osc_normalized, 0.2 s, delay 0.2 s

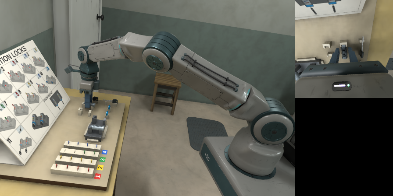R 597 -412 873, -1 0 -100, -21 -98 0, 28. Base. Camera 572 464 1390, -23 -85 -47, -97 19 14

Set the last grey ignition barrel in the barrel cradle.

[0.000, 0.003, 0.001, 0.000, 0.000, 0.000, 0.99, 0.000, 0.000, 0.000]
